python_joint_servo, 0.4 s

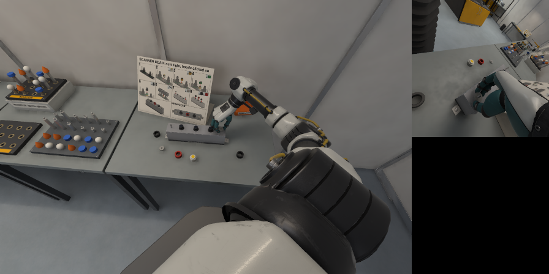R joints 9 53 82 87 -84 -76, 392 -454 915, 0 0 -100, 36 93 0, 17, tips 15 31 124, 24 63 125, 6 62 125, -10 43 56, -22 41 51. Torso joints 445. Base. Head -41 53. Camera 47 -55 1539, 45 -40 -80, -66 -75 0
arm.servo_j([0.160, 0.921, 1.434, 1.525, -1.472, -1.320])
arm.gripper.move(0.017)
arm.move_thumb(0.015, 0.031, 0.124)
arm.move_index(0.024, 0.063, 0.125)
arm.move_middle(0.006, 0.062, 0.125)
arm.move_ring(-0.010, 0.043, 0.056)
arm.move_little(-0.022, 0.041, 0.051)
torso.move(0.445)
base.move(0.000, 0.000, 0.000)
head.move(-0.719, 0.921)

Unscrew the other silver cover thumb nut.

arm.servo_j([0.355, 0.798, 1.266, 1.389, -1.794, -1.635])
arm.gripper.move(0.002)
arm.move_thumb(0.015, 0.047, 0.119)
arm.move_index(0.023, 0.056, 0.123)
arm.move_middle(0.006, 0.054, 0.122)
arm.move_ring(-0.010, 0.043, 0.055)
arm.move_little(-0.021, 0.041, 0.051)
